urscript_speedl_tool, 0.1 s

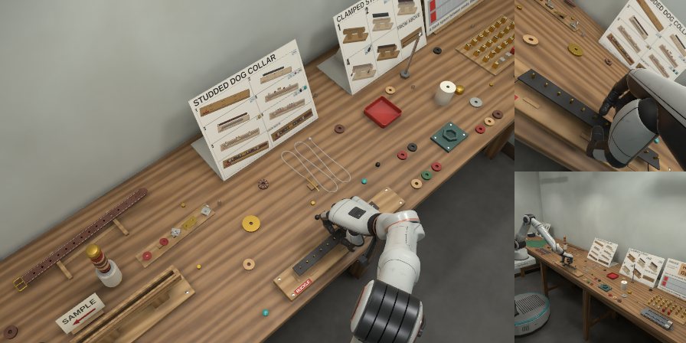R 238 1320 605, -5 100 4, -68 -6 73, 13, tips 25 41 155, 25 88 157, 9 64 89, -14 61 80, -31 59 72. Base. Camera 1361, 0 85 53, 100 0 0

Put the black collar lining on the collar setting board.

speedl(in_tool([0.001, -0.037, 0.044, 0.00, 0.07, -0.04]), a=5)
rq_move(255)
set_thumb([0.000, 0.000, 0.000])
set_index([0.000, 0.000, 0.000])
set_middle([0.000, 0.000, 0.000])
set_ring([0.000, 0.000, 0.000])
set_little([0.000, 0.000, 0.000])
set_base([0.000, 0.000, 0.00])
